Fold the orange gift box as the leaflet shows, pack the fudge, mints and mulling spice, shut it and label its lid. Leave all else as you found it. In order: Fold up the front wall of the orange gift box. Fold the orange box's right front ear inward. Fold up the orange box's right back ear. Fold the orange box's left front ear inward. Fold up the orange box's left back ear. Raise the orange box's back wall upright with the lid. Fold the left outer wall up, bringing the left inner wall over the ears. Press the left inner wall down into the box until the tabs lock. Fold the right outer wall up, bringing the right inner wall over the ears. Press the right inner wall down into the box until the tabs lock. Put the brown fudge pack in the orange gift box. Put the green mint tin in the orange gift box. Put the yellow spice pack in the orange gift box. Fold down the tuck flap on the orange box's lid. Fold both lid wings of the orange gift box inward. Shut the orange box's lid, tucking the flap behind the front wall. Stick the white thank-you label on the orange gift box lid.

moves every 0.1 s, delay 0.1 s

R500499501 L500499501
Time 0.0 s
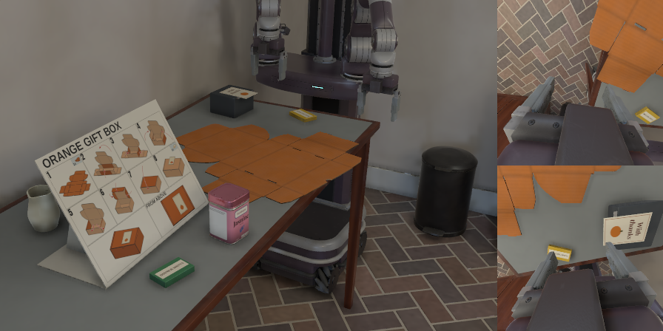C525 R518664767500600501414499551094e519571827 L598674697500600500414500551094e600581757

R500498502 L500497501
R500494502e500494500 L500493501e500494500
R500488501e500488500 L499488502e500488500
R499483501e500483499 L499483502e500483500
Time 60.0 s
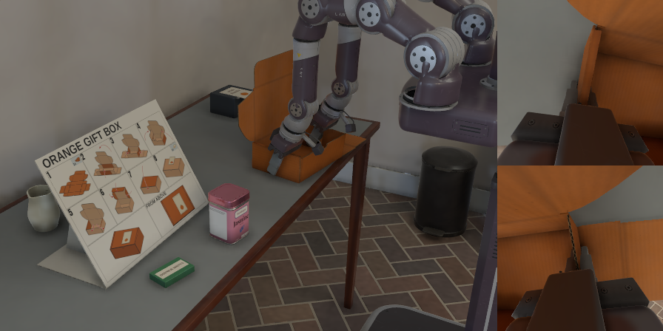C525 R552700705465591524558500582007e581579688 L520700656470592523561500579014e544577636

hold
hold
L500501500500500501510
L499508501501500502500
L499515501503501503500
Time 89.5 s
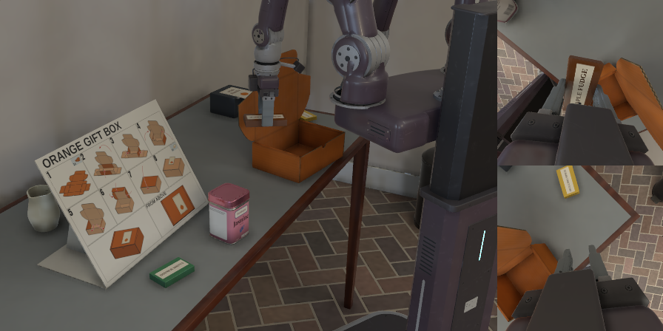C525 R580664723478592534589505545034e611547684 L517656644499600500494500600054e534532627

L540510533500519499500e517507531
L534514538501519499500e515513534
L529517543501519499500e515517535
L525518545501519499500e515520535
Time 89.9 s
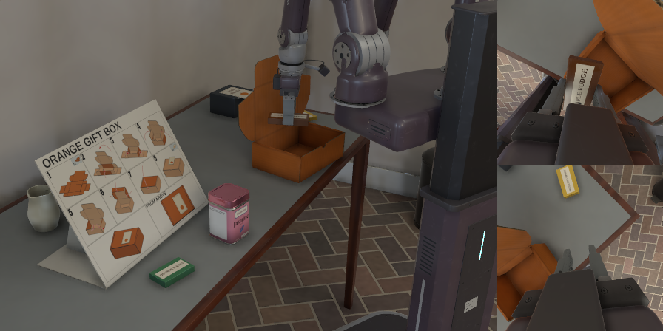C525 R580664723478592534589505545034e611547684 L530661657499600500518501598054e540535638

L523518546501519499500e514523533
L522518546501519499500e514524531
L522518545501518500500e515524529
L521517543501517500500e515525527
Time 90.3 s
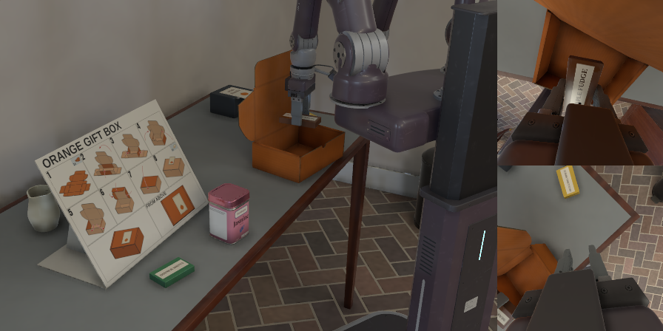C525 R580664723478591534589505545034e611547684 L540669676500600499544501590054e546544652

L519515538501515500500e513522523
L514511529501512499500
L509507517501508499500
L504503507
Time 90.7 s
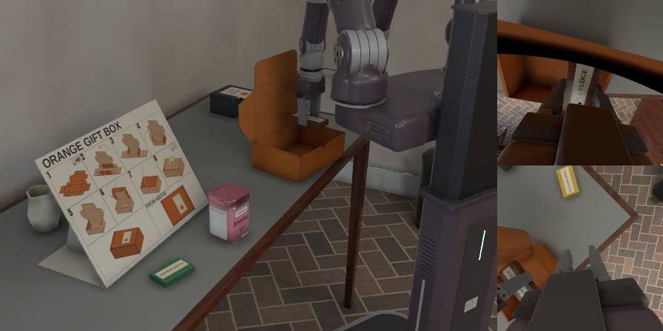C525 R580664723478592534589505545034e611547684 L547675690500600500561500579054e552553661

hold
hold
hold
hold
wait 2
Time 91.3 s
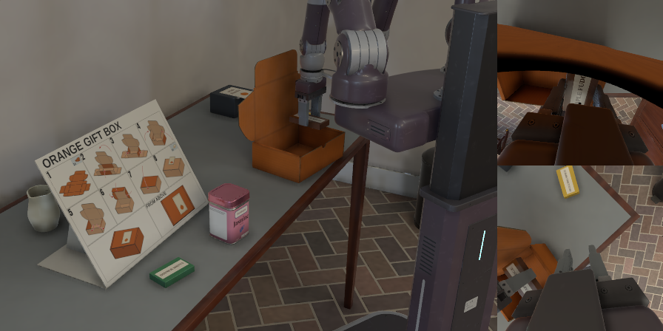C525 R580664723478592534589505545034e611547684 L547676691500600500562500578054e552554662

L500499499
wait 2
L498508500
L496518501
L496530502
L497538502
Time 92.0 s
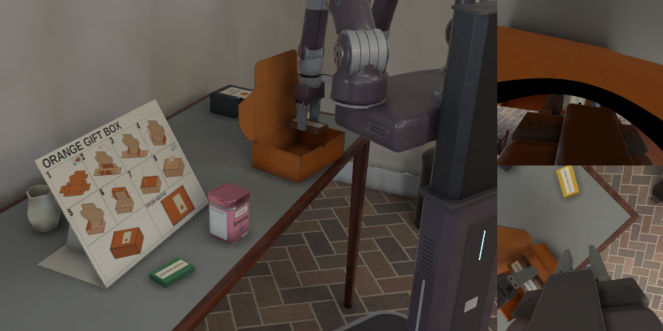C525 R580664723478591534589505545034e611547684 L546681692500600500562500578054e551558664

L498539500
L499535499
L500526499
L501517499
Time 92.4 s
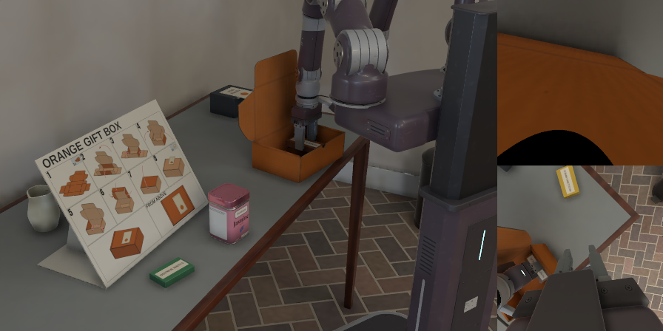C525 R580664723478592534589505545034e611547684 L545698692500600500562500578054e549572670

L501508500
hold
hold
L500501499500500500510
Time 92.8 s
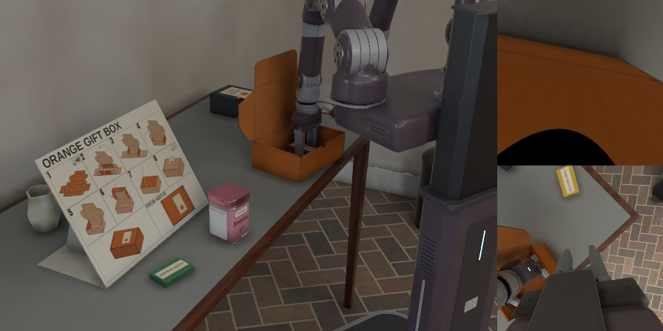C525 R580664723478591534589505545034e611547684 L545701692500600500562500578054e549576671

L500501499500500500506
L501499499
L501495499
L500491498
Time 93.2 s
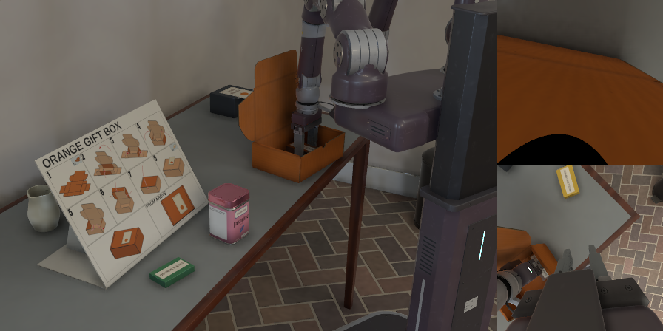C525 R580664723478592534589505545034e611547684 L545700692500600500562500578060e550576671

L500481498
L500470499
L499457497
L496450493
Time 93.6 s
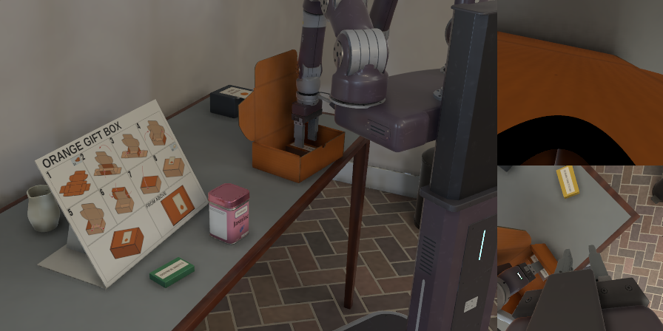C525 R580664723478592534589505545034e611547684 L545688692500600500562500578060e550565667

L487454481
L478464468
L472472460
L469476457
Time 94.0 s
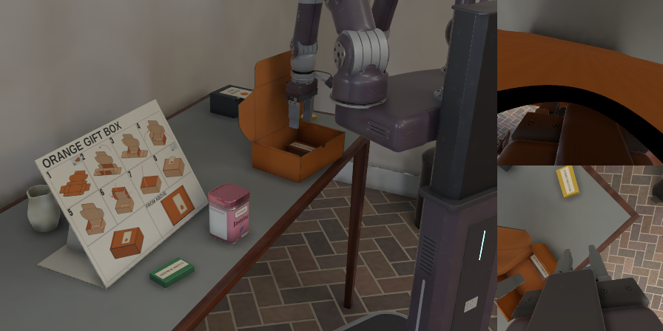C525 R580664723478592534589505545034e611547684 L537672681500600501562499578060e545549656

L468478455
L469479455499500501500
L470482454
L470485452499499501500
